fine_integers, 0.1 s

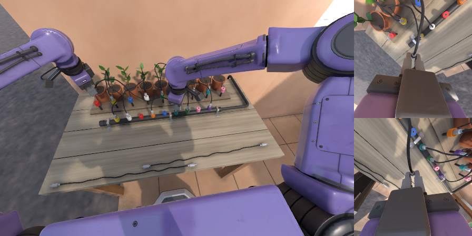R 499 -75 212, 16 -4 -99, 86 -48 16, 12. L 575 287 282, 20 9 -98, -79 -58 -22, 12. Base. Camera 122 -11 658, 57 -9 -82, -15 -99 0
49931,-7533,21165,25998,15307,1760,1211,57491,28726,28242,-26372,13416,-2028,1205,0,0,0

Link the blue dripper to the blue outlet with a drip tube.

52726,-5678,21654,27383,14584,4214,12,61555,26088,29061,-27816,11992,-4547,15,3,0,-3
